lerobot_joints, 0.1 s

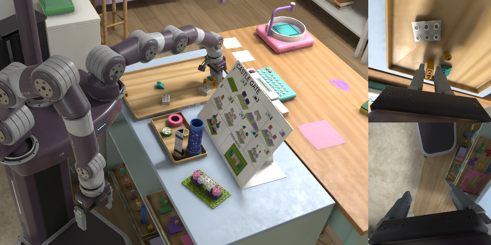R joints -12 17 31 122 0 10 11, 323 -133 148, 0 0 -100, 0 100 0, 94. L joints 84 89 2 29 3 47 -12, 136 802 39, 6 21 -98, -96 28 0, 27. Torso joints 738. Base. Camera 985 -687 1325, -41 61 -68, 79 61 7
{"right_j1.pos": -11.5, "right_j2.pos": 17.5, "right_j3.pos": 30.8, "right_j4.pos": 122.2, "right_j5.pos": 0.3, "right_j6.pos": 9.5, "right_j7.pos": 11.2, "right_grip.pos": 100, "left_j1.pos": 83.7, "left_j2.pos": 88.8, "left_j3.pos": 2.3, "left_j4.pos": 29.4, "left_j5.pos": 2.7, "left_j6.pos": 46.8, "left_j7.pos": -11.6, "left_grip.pos": 29, "t1.pos": 738.2, "forward.pos": 0.0, "left.pos": 0.0, "turn_left.pos": 0.0}

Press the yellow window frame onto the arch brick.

{"right_j1.pos": -11.6, "right_j2.pos": 17.5, "right_j3.pos": 30.8, "right_j4.pos": 122.2, "right_j5.pos": 0.2, "right_j6.pos": 9.6, "right_j7.pos": 11.3, "right_grip.pos": 100, "left_j1.pos": 83.6, "left_j2.pos": 88.7, "left_j3.pos": 2.6, "left_j4.pos": 29.6, "left_j5.pos": 2.7, "left_j6.pos": 46.4, "left_j7.pos": -11.6, "left_grip.pos": 29, "t1.pos": 738.2, "forward.pos": 0.0, "left.pos": 0.0, "turn_left.pos": 0.0}
